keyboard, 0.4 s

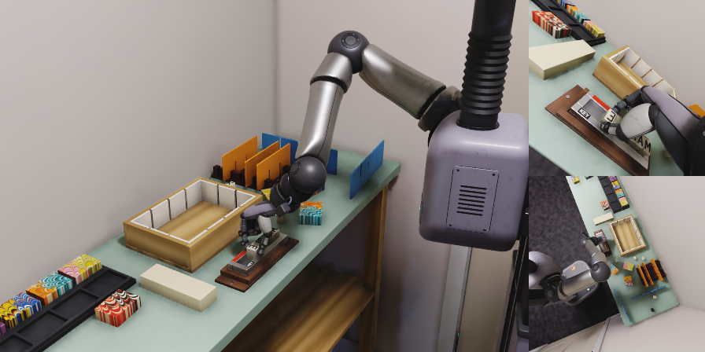R -33 691 1088, -12 98 -18, -85 -1 53, 10, tips 14 22 104, 14 51 105, 6 38 52, -9 36 47. Base. Camera 734, -1 44 90, 100 1 0

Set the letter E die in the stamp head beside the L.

> r2 z7 thumb -1 -17 3 index -1 16 4
